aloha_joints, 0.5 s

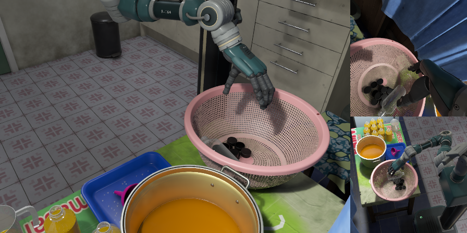R joints -50 53 40 138 57 -58 -2, 329 -326 231, 5 -10 -99, 94 35 2, 92, tips 15 -8 124, 21 97 127, 4 102 125, -12 102 122, -28 101 104. Torso joints 677. Camera 744 -883 670, -63 49 -60, 61 79 0
[-0.880, 0.921, 0.690, 2.409, 0.990, -1.013, -0.027, 0.96, 0.015, -0.008, 0.124, 0.021, 0.097, 0.127, 0.004, 0.102, 0.125, -0.012, 0.102, 0.122, -0.028, 0.101, 0.104, 0.677]

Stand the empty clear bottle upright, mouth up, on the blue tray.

[-0.863, 0.889, 0.653, 2.263, 1.203, -0.963, -0.648, 0.96, 0.015, -0.008, 0.124, 0.021, 0.101, 0.125, 0.004, 0.102, 0.125, -0.012, 0.102, 0.122, -0.028, 0.101, 0.105, 0.677]
